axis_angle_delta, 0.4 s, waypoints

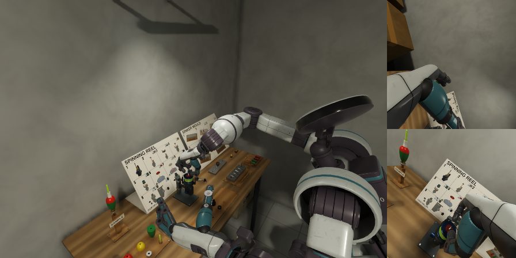R 708 190 172, 4 -1 -100, 99 12 4, 15, tips 24 33 133, 26 83 135, 9 55 93. L 450 531 409, 68 -72 12, -72 -65 24, 119, tips 21 14 152, 30 -130 154, 6 -130 154. Base. Camera 170 866 817, 54 -73 -41, -81 -58 -3

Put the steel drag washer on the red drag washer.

right position: -2.3 1.2 1.6; rotation: 0.02 -0.02 1.00 1.3; gripper: 1.7; thumb: 0.0 -0.1 0.0; index: 0.0 0.2 0.0; middle: 0.0 0.0 0.0
left thumb: 0.0 0.0 0.0; index: 0.0 0.0 0.0; middle: 0.0 0.0 0.0
base: 0.0 0.0 0.0
